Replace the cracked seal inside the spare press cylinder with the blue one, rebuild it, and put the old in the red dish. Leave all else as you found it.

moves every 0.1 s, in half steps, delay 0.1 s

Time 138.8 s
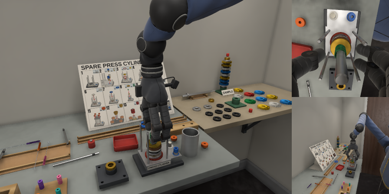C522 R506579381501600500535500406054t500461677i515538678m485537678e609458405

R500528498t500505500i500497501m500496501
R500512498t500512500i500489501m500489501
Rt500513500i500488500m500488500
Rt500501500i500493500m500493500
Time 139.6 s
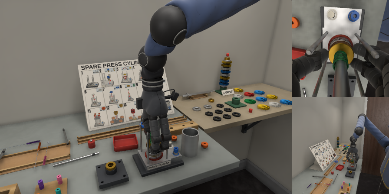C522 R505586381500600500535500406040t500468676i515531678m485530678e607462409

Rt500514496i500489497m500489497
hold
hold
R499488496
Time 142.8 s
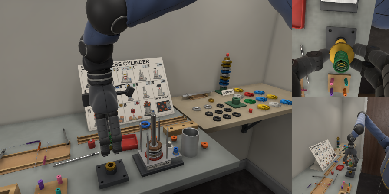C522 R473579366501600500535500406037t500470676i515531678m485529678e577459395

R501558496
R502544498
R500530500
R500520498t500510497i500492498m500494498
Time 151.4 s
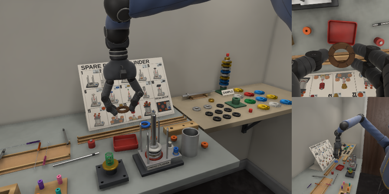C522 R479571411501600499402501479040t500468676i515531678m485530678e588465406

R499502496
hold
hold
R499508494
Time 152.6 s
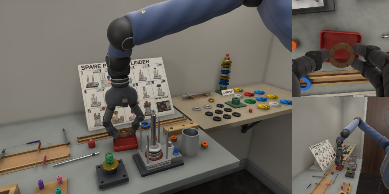C522 R479592406500600500402500479040t500468676i515531678m485530678e585475414

R499518496t500509498i500492498m500493499
R500508498t500503499i500497499m500498499
Rt500499500i500501500m500501500
Rt500498500i500502500m500502500
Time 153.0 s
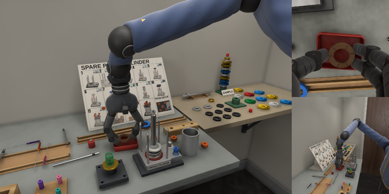C522 R479597406500600500402500479041t500468677i515532678m485531678e584478416

Rt500497500i500503500m500503500
Ri500503500m500503500
Rt500498500
hold
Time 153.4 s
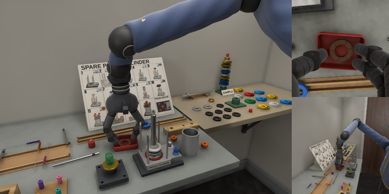C522 R480597406500600500402500479047t500464677i515535678m485534678e584478416

hold
Rt500499500
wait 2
R500482498t500499500
R500464500500498500500t500497500i500503500m500502500
R505450509500492500500t500498500i500502500e514472484
R513448520500482500500
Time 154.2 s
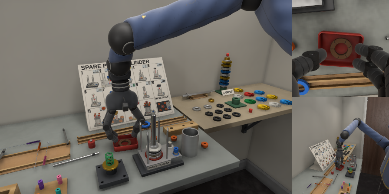C522 R480593406500600500402500479050t500463677i515536678m485535678e586476415

R516466530500456500500
R519492538500428500500e517480488
R524506545500416500500e517480488
R529508551502416500500e519482489
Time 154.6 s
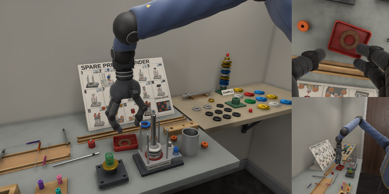C522 R483587413500600500414500448052t500462677i515537678m485536678e590470412

R531510552502416500500e517484492
R531510552500414500500e515486490
R531510552500414500500e513486490
R531508552502416500500e511486489
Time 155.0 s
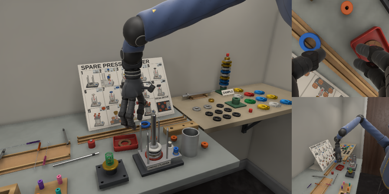C522 R490590424500600499463500407052t500462677i515537678m485536678e595465409

R528508547502422500500e509486489
R523506539500434500500e511502505
R518504528500452500500e513516520
R511504519500470500500e508514517
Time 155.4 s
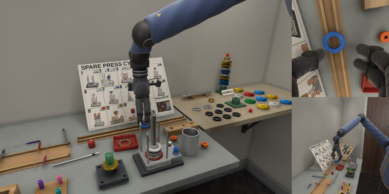C522 R496592435500600500520500402052t500462677i515537678m485536678e597463407

R503500508502484500500e501506506
Re498502502
R499496496
hold
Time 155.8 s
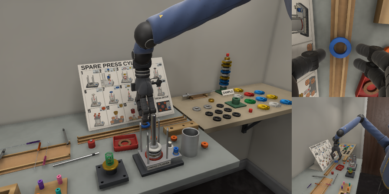C522 R497592438500600500535500406052t500462677i515537678m485536678e599464409

hold
hold
R500508498
R500518498
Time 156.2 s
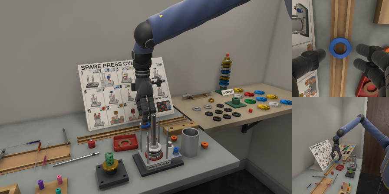C522 R498593438500600500534500406052t500462677i515537678m485536678e599464409

R498528500
R498534500
R500528498
R499518496t500504500i500496500m500496500
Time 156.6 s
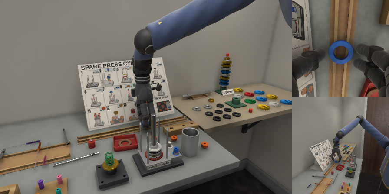C522 R498599439500600500534500406052t500462677i515537678m485536678e597467412

R499508496t500512500i500488500m500489500
Rt500512500i500488500m500489500
Rt500500499i500500499m500501500
Rt500504498i500498498m500499499
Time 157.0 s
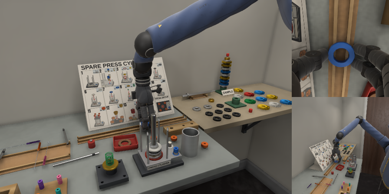C522 R498601438500600500534500406041t500467678i515532679m485530679e597469413

Rt500509497i500494498m500495498
Rt500512497i500491498m500492498
hold
Rt500512497i500489498m500490498
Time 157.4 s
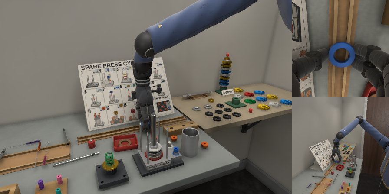C522 R498601438500600500534500406040t500469676i515532678m485531678e597469413

hold
hold
R500484498
R500464498e504486487
R499438494e509474477
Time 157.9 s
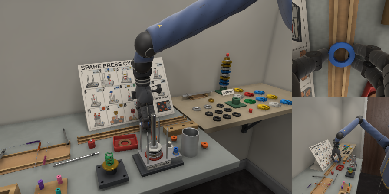C522 R498600438500600500534500406040t500468676i515532678m485530678e598468413

R498418488e512464468
R501400476e517454459
R505392461e522450453
R506398439e526452452
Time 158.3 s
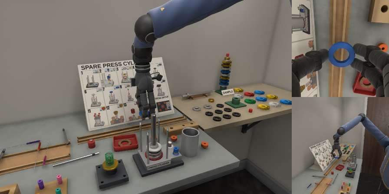C522 R498584436500600500534500406040t500468676i515532678m485530678e601460405

R508410420e528456454
R512424408e531460458
R513436397e531466462
R512442392e530470464
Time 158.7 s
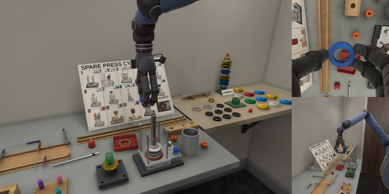C522 R500564420500600501534501406040t500468676i515532678m485530678e608449394

R512446390e528472464
R512446390e528474466
R512452392e526478470
R512482406e517490488
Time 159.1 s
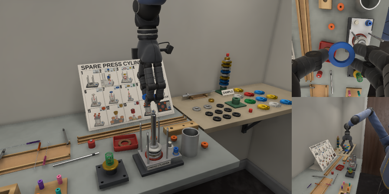C522 R503552397500600501534501406040t500468676i515532678m485530678e615442385

R508516426e507504507
R503534459e497514521
R500534484e495516525
R499520494e498510518
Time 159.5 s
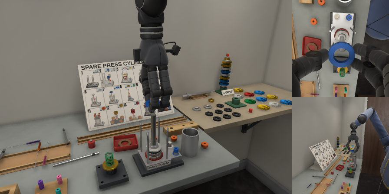C522 R505553381500600501534501406040t500468676i515532678m485530678e617441384

R499506496498500500500e501506510
hold
hold
R498512498
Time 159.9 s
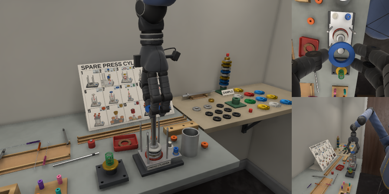C522 R505556381500600500534500406040t500468676i515532678m485530678e616443386

R498532500
R500556500
R500576498e481528539
R499586496e475532540
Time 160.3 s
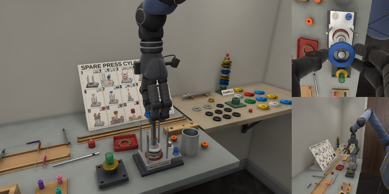C522 R505563381500600500534500406040t500468676i515532678m485530678e614446390

R499582496e473534540
R499566496e480530535
R500546498500500502500e485522526
R500532498
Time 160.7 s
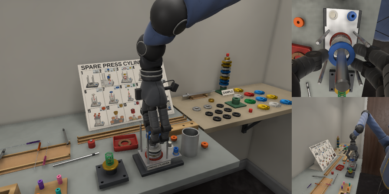C522 R505581381500600500534500406040t500468676i515532678m485530678e608452398

R499524496
R499518496
R500514498
hold
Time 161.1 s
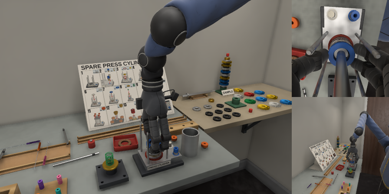C522 R505587381500600500534500406040t500468676i515532678m485530678e606455401

hold
R497498496
hold
Rt500509498i500492498m500493498
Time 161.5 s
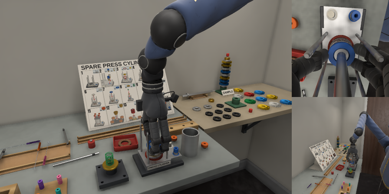C522 R505588381500600500534500406040t500468676i515532678m485530678e606455401

R500498498t500503499i500497499m500498499
Rt500499500i500501500m500501500
Rt500498500i500502500m500502500
Rt500497500i500503500m500503500
Rt500496500i500504500m500504500
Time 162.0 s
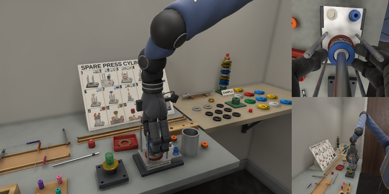C522 R505588381500600500534500406044t500466676i515533678m485532678e606455401

hold
Rm500503500
R500496498t500499500
R500484498t500499500
R498470498
